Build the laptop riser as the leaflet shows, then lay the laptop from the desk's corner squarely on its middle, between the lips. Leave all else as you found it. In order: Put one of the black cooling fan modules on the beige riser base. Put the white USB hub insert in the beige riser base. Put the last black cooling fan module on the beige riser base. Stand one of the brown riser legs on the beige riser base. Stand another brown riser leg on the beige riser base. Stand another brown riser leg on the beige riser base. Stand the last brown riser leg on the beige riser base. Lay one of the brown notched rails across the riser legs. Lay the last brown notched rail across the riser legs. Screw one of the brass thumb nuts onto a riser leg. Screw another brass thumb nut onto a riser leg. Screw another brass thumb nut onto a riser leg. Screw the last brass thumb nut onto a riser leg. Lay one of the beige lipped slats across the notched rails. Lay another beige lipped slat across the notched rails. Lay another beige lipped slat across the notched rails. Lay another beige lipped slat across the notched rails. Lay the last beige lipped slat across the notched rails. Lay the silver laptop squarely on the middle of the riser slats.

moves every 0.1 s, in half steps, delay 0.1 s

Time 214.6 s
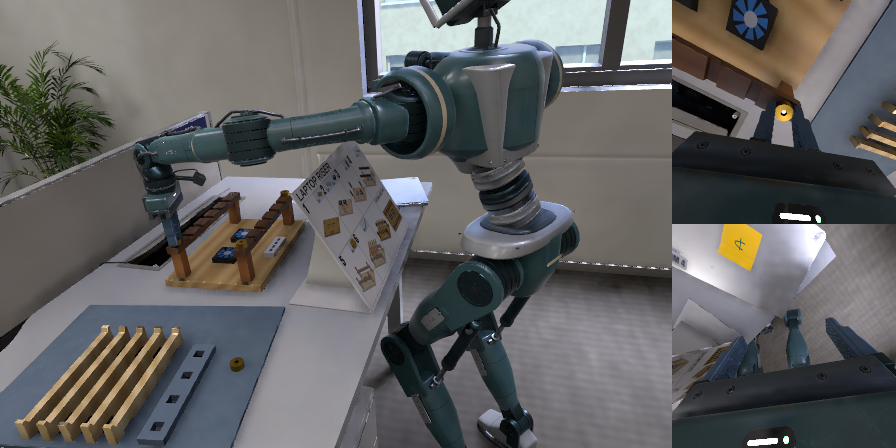C526 R556603600500600501577499564110e619558640 L397625502500600500501500400024e458556461

L500500500500504500514
hold
hold
hold
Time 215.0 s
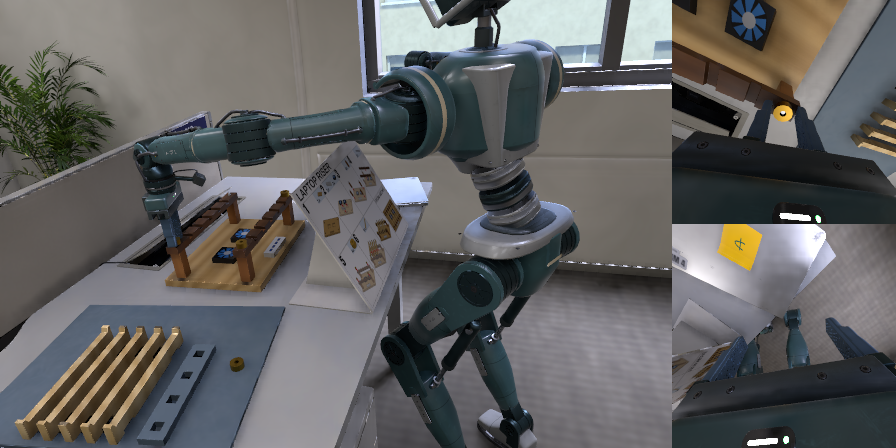C526 R556603600500600501577499564110e619558640 L397625502500600500499500400038e458556461

L500498500500500500500e501492502
L501480497500496500500
L505460493500490500503
L514460476500472500500
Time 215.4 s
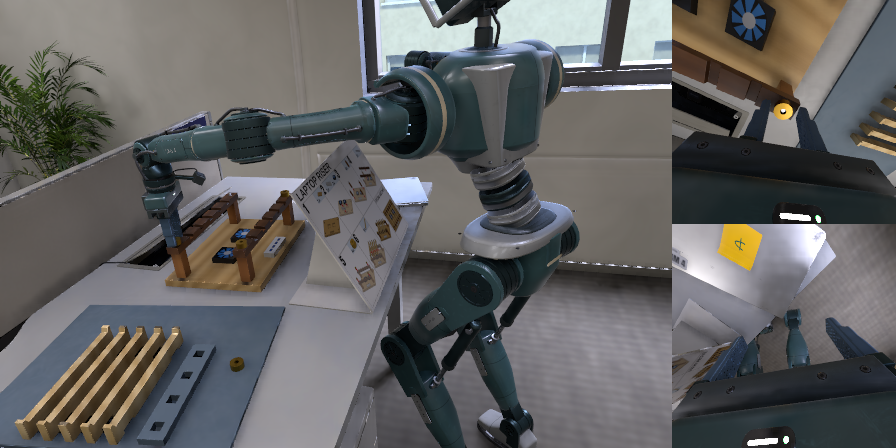C526 R556603600500600501577499564110e619558640 L397622502500600500502500400039e459555460

L523472462500454500500
L527490453500442500500
L529506449500436500500
L530512447499434498500
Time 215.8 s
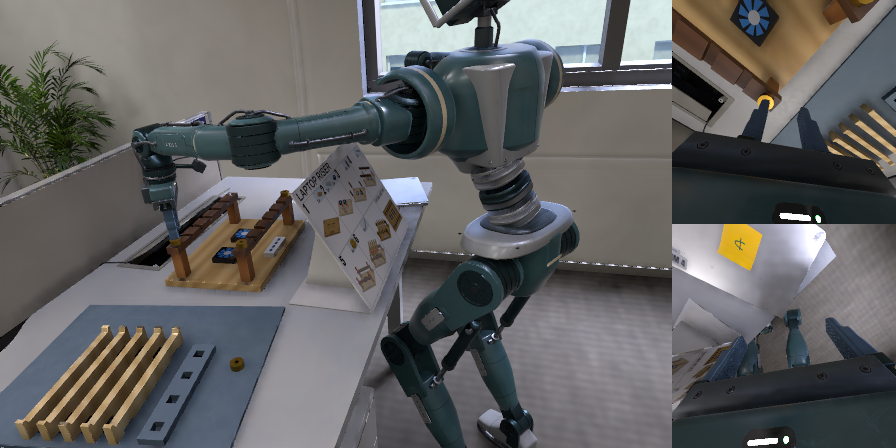C526 R557603600500600501577499564110e619558640 L401617495499600500531500405041e462556452

L530512447499434498500
L531514449500436500500
L533514448500436500500
L532512446500434500500e539524460
